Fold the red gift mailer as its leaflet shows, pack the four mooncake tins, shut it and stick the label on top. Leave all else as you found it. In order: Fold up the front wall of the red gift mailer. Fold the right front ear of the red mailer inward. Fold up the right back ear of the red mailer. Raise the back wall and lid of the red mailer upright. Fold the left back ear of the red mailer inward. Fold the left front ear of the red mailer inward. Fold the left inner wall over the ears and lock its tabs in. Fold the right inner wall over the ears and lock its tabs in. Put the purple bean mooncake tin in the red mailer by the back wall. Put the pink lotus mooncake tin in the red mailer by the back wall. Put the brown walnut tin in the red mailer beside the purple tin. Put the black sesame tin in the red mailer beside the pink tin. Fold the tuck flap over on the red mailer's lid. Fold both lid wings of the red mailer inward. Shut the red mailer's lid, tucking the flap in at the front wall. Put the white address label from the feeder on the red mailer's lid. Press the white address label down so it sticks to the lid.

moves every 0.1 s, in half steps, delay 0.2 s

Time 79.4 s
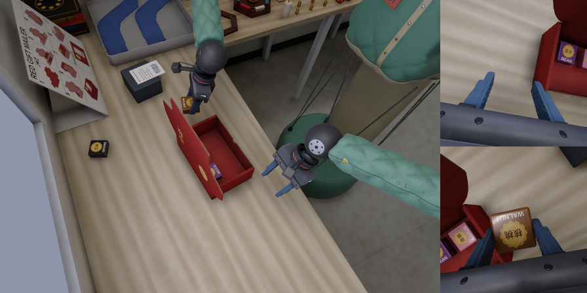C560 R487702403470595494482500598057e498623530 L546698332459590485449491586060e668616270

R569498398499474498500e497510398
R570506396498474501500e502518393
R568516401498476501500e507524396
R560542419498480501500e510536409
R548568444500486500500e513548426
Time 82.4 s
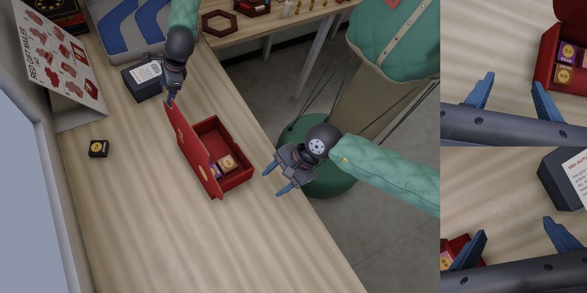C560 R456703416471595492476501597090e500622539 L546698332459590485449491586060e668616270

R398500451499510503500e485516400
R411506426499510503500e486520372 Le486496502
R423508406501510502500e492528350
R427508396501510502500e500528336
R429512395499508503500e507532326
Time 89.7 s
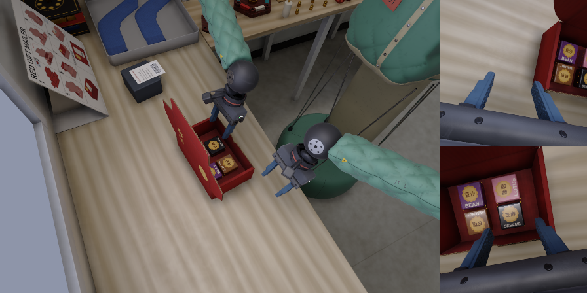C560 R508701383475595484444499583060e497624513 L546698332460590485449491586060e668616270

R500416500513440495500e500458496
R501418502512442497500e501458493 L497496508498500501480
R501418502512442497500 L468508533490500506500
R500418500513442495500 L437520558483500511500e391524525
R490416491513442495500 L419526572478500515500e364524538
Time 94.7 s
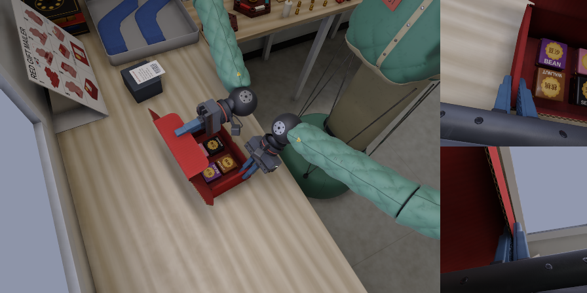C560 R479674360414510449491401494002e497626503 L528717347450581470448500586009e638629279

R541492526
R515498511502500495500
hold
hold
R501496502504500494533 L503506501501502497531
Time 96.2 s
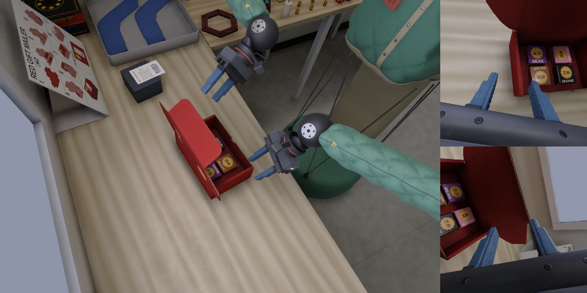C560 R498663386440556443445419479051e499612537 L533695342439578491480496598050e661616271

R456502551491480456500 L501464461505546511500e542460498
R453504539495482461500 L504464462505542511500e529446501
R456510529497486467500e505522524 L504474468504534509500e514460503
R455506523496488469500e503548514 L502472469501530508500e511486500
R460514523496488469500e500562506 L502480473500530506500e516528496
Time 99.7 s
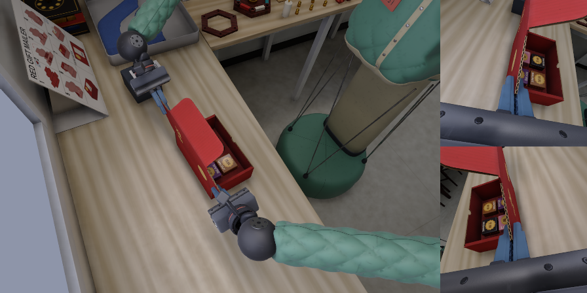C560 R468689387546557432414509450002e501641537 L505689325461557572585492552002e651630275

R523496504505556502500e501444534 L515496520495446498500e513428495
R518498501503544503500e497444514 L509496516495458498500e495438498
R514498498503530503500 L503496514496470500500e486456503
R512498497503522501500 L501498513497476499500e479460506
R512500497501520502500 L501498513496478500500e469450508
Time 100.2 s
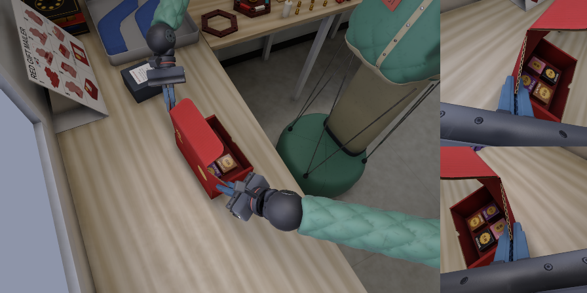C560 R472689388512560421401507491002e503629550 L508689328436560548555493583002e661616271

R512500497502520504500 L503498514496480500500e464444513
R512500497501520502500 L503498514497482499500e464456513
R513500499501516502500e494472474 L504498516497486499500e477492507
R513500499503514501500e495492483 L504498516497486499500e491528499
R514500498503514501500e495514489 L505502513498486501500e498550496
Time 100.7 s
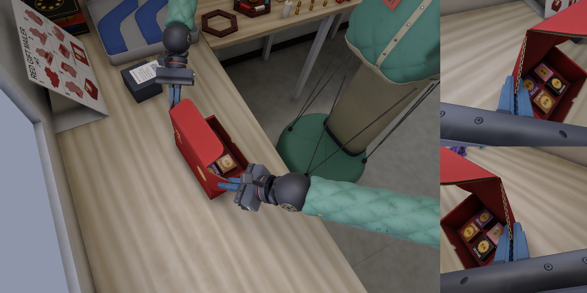C560 R473688388495560420401505511002e502613549 L509688329427560532537495593002e657601273

R514500498501514502500e497528493 L505500513498486501500e489528500
R513500501501514502500 L505498513498486501500e494544500
R512500502500514500500 L503498514497484499500e495554498
R514502498501522502500 L504500516498478501500
R517502493501534502500 L501500517498466501500
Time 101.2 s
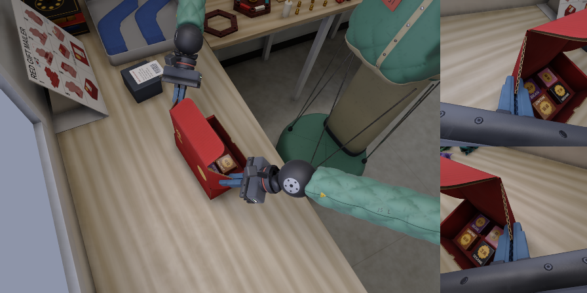C560 R475688388482561423403504525002e502617551 L509688331423561520523496597002e661611271

R520506492500542504500 L504504520497458503500
R520502492498548505500 L503500523495454504500e456558514
R520502492498552505500e492562443 L503500523495448504500e436552522
R520504490496552506500e491556430 L498502522497446508500e424550527
R520504490494552507500e492552421 L498502522497448510500e420548531
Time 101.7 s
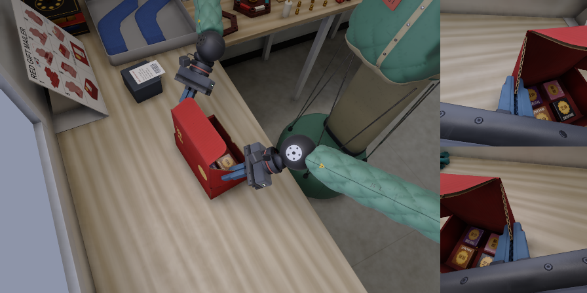C560 R479688387455559433417500556003e503634549 L511689334420559492489500599002e659628272

R520504490494552507500e493552414 L500502522496450510500e416546537
R520506492490548508500e497550419 L503504523495454513500e420546537
R520510501485526517500e504546457 L509508518490474519500e457542526
R522514511483510527500e510546492 L518512517485490528500e487544516
R523516514484502528500e513546505 L521514515484498528500e499542509
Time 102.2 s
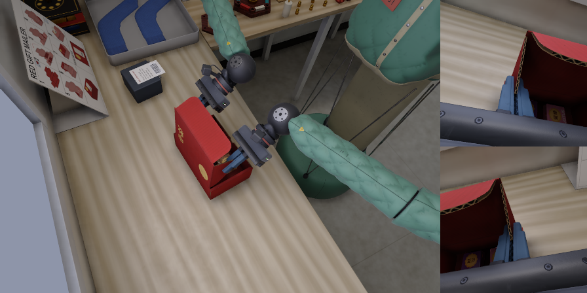C560 R484690385422549461456501590002e502650529 L511690340429549449441500581002e638642281

R523516514484500528500e514544503 L523514514484500528500e500540511
R521518513482498531500e516542507 L521516513480502530500e501540508
R519520514483496533500e516540507 L520520511478504531500e504538509
R519522514484494535500e516540507 L519522510478506531500e504538509
R518520512485494532500e513536505 L519518510481506527500e504534509
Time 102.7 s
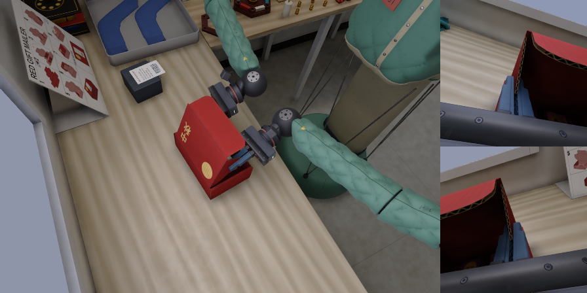C560 R489694388413520456456504590002e505660532 L516694343420519443442497581002e640652283

L514510507489502515500
R506502504498500505500
hold
R503496501501500502500
hold
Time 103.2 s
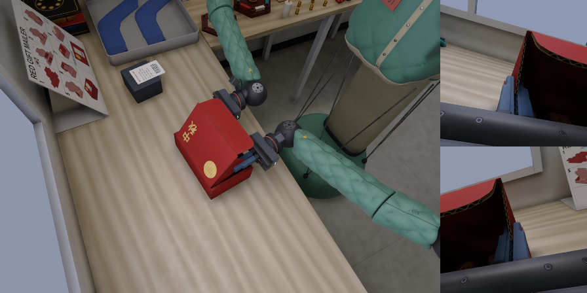C560 R491698390412501452452503588002e507665533 L519698345417501444444497583002e640657284

hold
L503496501497502499523
L510496504495504498528
L542496524e508504499
L571494542499502498537e516508496
L573486531500512485500e540478477
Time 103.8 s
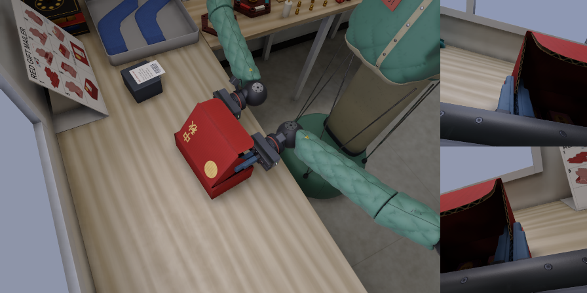C560 R491698389412501452452503588002e507665533 L520698345416501445445500584014e641656283

L559476506499526470500e568438459
L552466490499534461500e589406448
L550466486500536457520
L546464486499536455500
R501498502 L539462490499536455500
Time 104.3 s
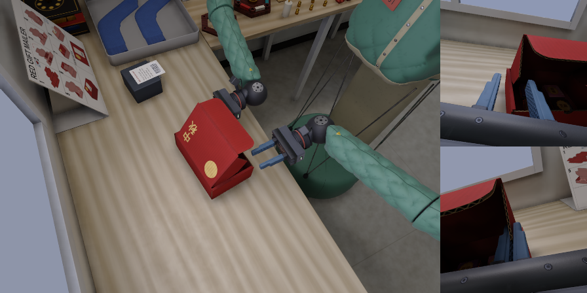C560 R491698390412501452452503588002e507664533 L537693349410520462463510593050e656645276

L520462496500536457500
L500458500500536457500e533416491
L491458504500536457500e516438496
Re500504494 L492460506499534460500e500434500
L493458505499534460500e481414506
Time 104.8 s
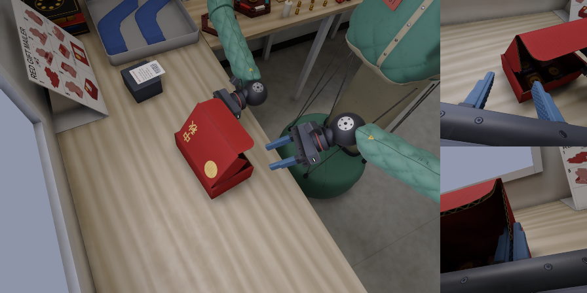C560 R492698390412501452452503588002e507665533 L542684347417555491501518598060e675620269

L493458505499534460500
L493460505499534460510
L490464506499532460500e451446513
L480468515499532460500e433472515
L465482525498536458500
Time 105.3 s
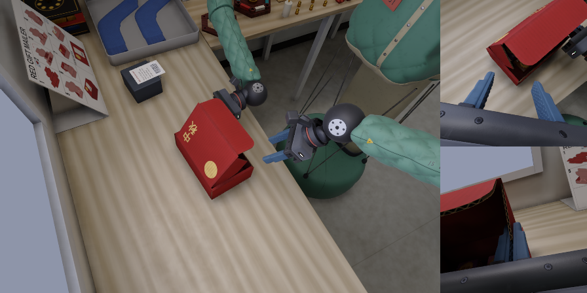C560 R491698389412501452452503588002e507665533 L540673347442581512537512592069e673599271

L450486536499538455500
L443488541499536455500
L444488538498536458500
L443486536498538458500
L447494535498536458515e359504568
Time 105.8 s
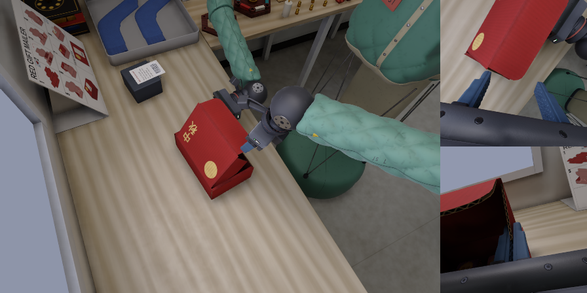C560 R492698389412501452452503588002e507665533 L528669354484596524566493575070e648591278

L448514536497532462500e364516573
L452540535499526470500e376532572
L453562532498522475500e385546573
R501498502500500500523 L460566529498518479485e404554565
R499498503503496501500 L488554522e442544539
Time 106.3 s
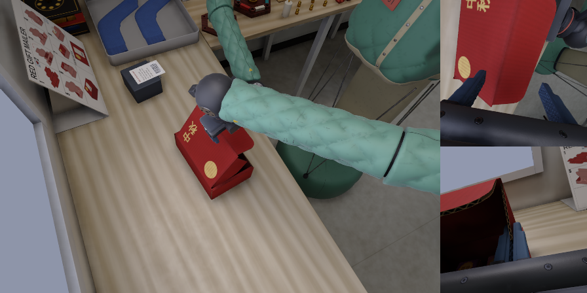C560 R491698389413500452452503587002e507665533 L513674363524595522578468553085e614592294

R509498507503492503528 L509536511497502499484e479528513
R544494523 L514514503498500505500e494514502
R566494544503498503500 L512506502498500505500
R548492558513500505500e507492543 L507502501496500506500
R517490569522500512500e503470550 L504504500495500509495
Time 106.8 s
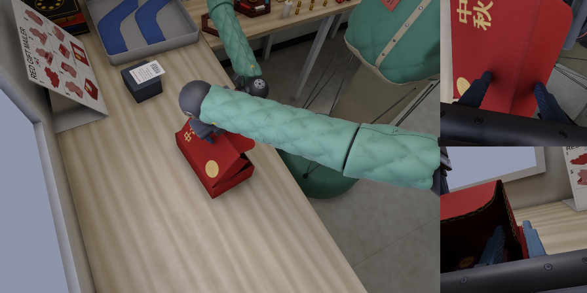C560 R496698393414500448448501586030e507664537 L511685367530594519580465549069e603598301

R496488571528500516500e501458556 L504508500490500517500
R490488575531500518500e504454563 L507512501486500523494
R488486572531500518500e508456562 L507512501486500525500
R487490568531500518497e510458561 L507512501486500523500
R475498560533498517500e511460554 L506512500486500523500
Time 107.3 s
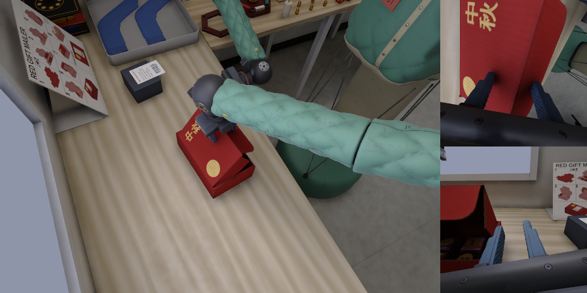C560 R499696412415501448449475583030e509656552 L511687368517598510583480552059e605595300

R468508548533498517500e509466542 L507512501486500523492
R464512543533496517500e509466537 L504514500486500523500
R464512543533496517500e511470537 L506516500485500526500
R462512546533496517500e511468537 L506516500484500528500
R462512546533496517500e511470532 L507516501482500529495
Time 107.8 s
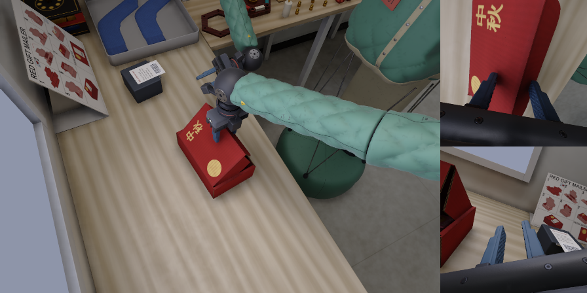C560 R491697426415503447454445569027e512645567 L512691368496600497585505553051e609590299

R464512545530496516500e511470532 L505516502482500529500
R464512545530496516500 L505518502482500529497
R462514546533496517500 L504518500484500528500
R462512544533496517500 L506518500485500526497
R464512543533496517500e511480521 L507520501484500524500
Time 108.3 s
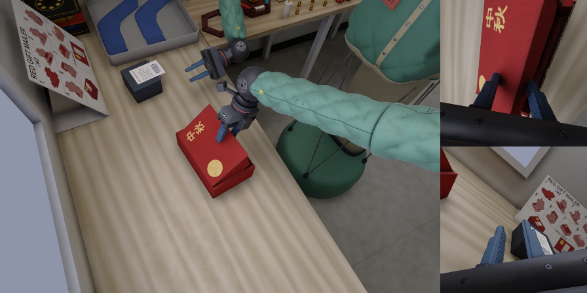C560 R480701439417506445462421548027e516637578 L513696369470593481579536549045e609586299

R464512545532496515500e510478520 L510524503486500523500
R464510545532496515500e510478520 L510522503489500520500
R464512545533496517500e510482520 L510518503494500511512
R462512546531496518500 L510512503502500495500
R462512546531496518500e516500524 L510506503510500483500e492498507
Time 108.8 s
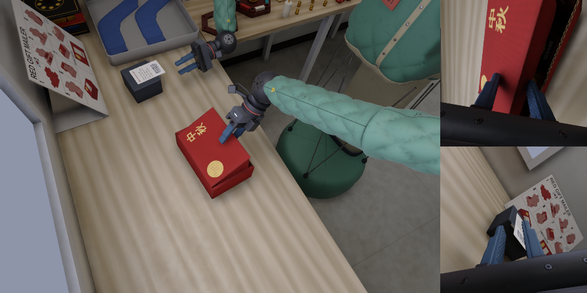C560 R470706451418510444474405520027e521631586 L515701370452582470570557543043e607590300

R462512546533496517500e519504525 L508502503513500479500
R471510540529496514500 L508504503512500478514
R483502522 L512508504512500478500
R494498507505500502500 L515508505513500479500
L516510507513500479500
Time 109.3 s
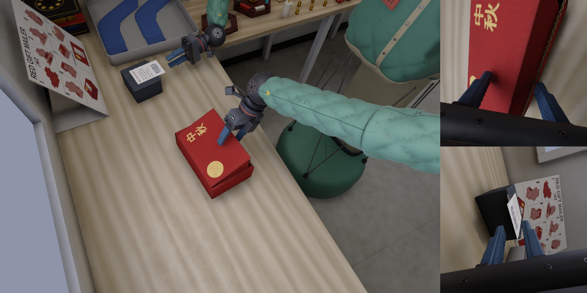C560 R460709462418514444488401492027e526629594 L517704371467592478578540548070e607589300

L516514508515500479505
L516518508513500479500
L515520505511500480500
L510522504508500484500
L507522501506500489500e484522509
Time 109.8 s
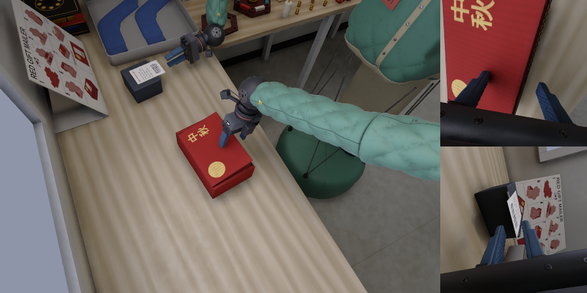C560 R460709462418514444488401492027e526629594 L520707373482598488583522551076e607592299

L504522500
L504516498
L504508498
hold
hold
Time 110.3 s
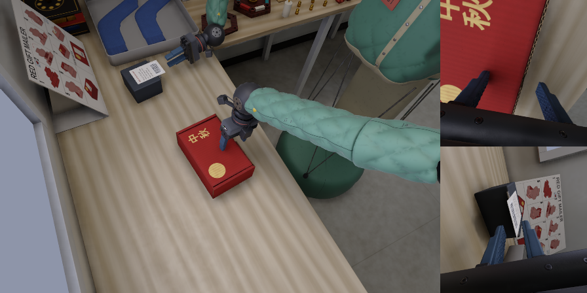C560 R460709462418514444488401492027e526629595 L520712373487599492584515552076e606595300

hold
hold
R504494500
R508492499
R508490499
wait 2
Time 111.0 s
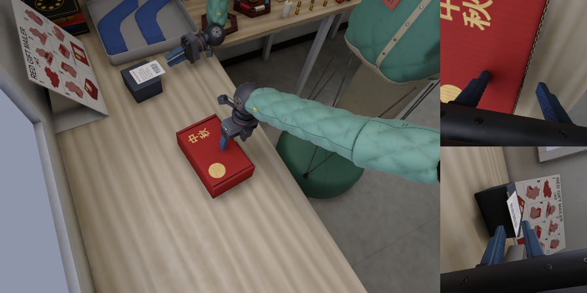C560 R460709462418514444488401492027e526629595 L520712373487599492584516552075e606595300

R498498496500500500497 L504500498501500497460
R486500486500502500500 L504464498501500497460
R470504475 L501424491501500497460
R459504469501502502494e464506448 L490420461504500494460e523472488
R457502468501502502476e464504448 L479442428507500491465e525490483
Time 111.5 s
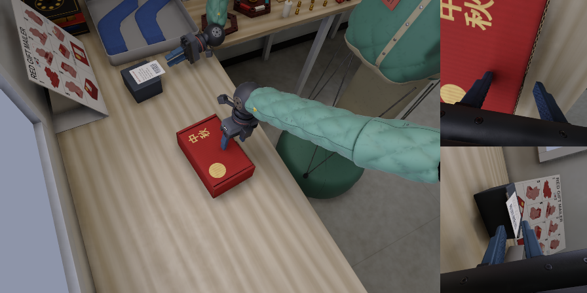C560 R459709461418514445488401492024e526629594 L520709373488599492584515552055e606594299

R471500477 L472458410506500489500e523504482
L468462407506500489500e517512484
L467460410506500489500e513512488
R501496502 L471462414507500491500e508510493
R505486502 L485476448e499512498
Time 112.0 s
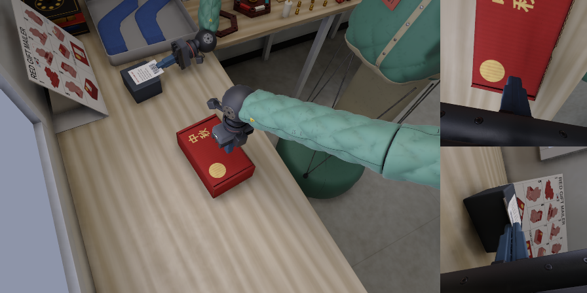C560 R451710455417513446489401492000e520630586 L514694356496600497585506552000e615590294

R506472504 L496488480
R509452505
R510440504
R507456501
R504482498
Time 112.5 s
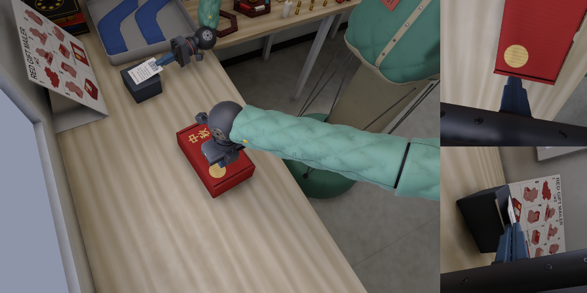C560 R451704456417514446489401492000e523627590 L510690344500600500585500552000e618590292

hold
hold
hold
hold
R505494502 L506494500
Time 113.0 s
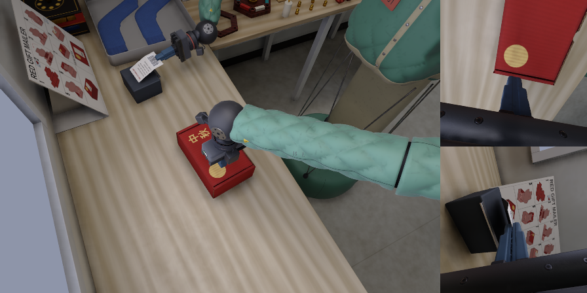C560 R451700456417514446489401492000e523627591 L510690344500600500585500552000e618590292

hold
hold
hold
R520472479e487492484 L502498499499498498500
R540450455499500498500e478482472 L501498497
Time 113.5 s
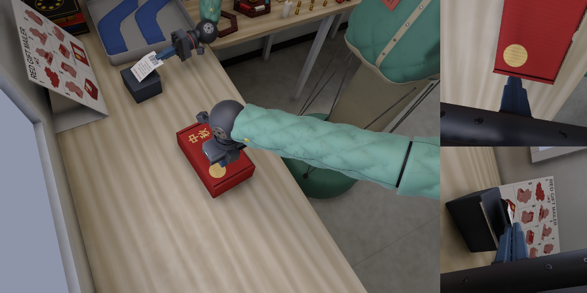C560 R452700456417514446489401492000e523627591 L511689344500600500585500552000e618590292

R559456428e464492448 L501498497500498500500
R571482410e450506425
R578494399500502500500e442516407
R579498396e442522396
R578496399e446522390
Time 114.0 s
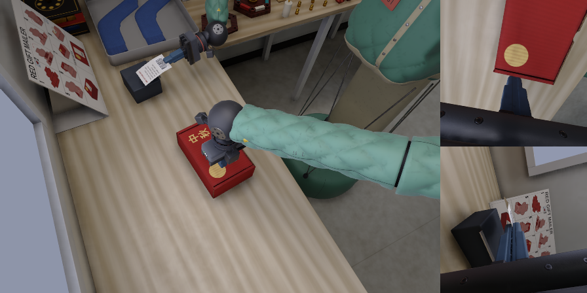C560 R463693443417514446488401493000e518624583 L510689344500600499584500554000e618590292

R580498400e450524389
R579494398e454524378
R578494399e461528373 L502498504
R579496398e467532371 L486508529
R578498401500502500500e474538372 L469518556
